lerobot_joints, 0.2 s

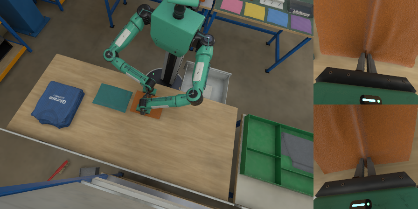R joints 66 15 -98 102 64 -82 76, 447 29 821, 0 0 -100, 24 -97 0, 9. L joints 83 19 -114 81 86 -63 -101, 613 73 819, 0 0 -100, -24 97 0, 7. Torso joints 697. Base. Camera 989 307 2123, -36 -13 -93, -50 86 8
{"right_j1.pos": 65.5, "right_j2.pos": 15.4, "right_j3.pos": -97.6, "right_j4.pos": 101.6, "right_j5.pos": 63.6, "right_j6.pos": -81.5, "right_j7.pos": 75.9, "right_grip.pos": 8, "left_j1.pos": 82.5, "left_j2.pos": 18.9, "left_j3.pos": -114.0, "left_j4.pos": 81.1, "left_j5.pos": 86.4, "left_j6.pos": -62.6, "left_j7.pos": -101.2, "left_grip.pos": 6, "t1.pos": 696.7, "forward.pos": 0.0, "left.pos": 0.0, "turn_left.pos": 0.0}

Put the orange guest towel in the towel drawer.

{"right_j1.pos": 65.3, "right_j2.pos": 15.4, "right_j3.pos": -97.8, "right_j4.pos": 101.4, "right_j5.pos": 63.5, "right_j6.pos": -81.4, "right_j7.pos": 75.8, "right_grip.pos": 4, "left_j1.pos": 82.3, "left_j2.pos": 18.8, "left_j3.pos": -114.1, "left_j4.pos": 80.9, "left_j5.pos": 86.1, "left_j6.pos": -62.4, "left_j7.pos": -101.1, "left_grip.pos": 5, "t1.pos": 696.3, "forward.pos": 0.0, "left.pos": 0.0, "turn_left.pos": 0.0}
